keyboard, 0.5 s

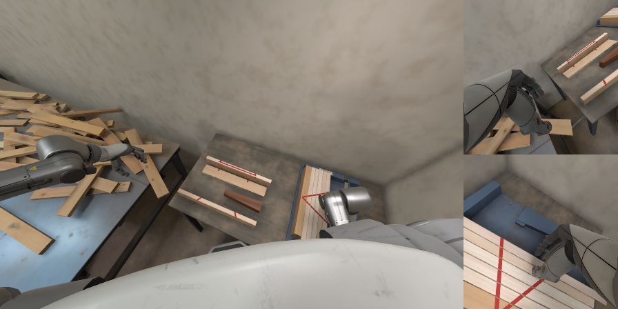R 448 728 204, -29 92 26, 85 37 -37, 23, tips 15 31 134, 25 70 136, 7 70 135, -11 71 131. L -401 553 331, 6 100 -6, -50 -2 -86, 62, tips 12 -12 134, 25 -90 136, 7 -90 136, -11 -90 131. Base. Head -10 54. Camera 804, 0 81 58, 100 0 0

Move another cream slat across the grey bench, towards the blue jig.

R> a77 r25 w45 k3 q18 l11 x1 middle -1 1 0
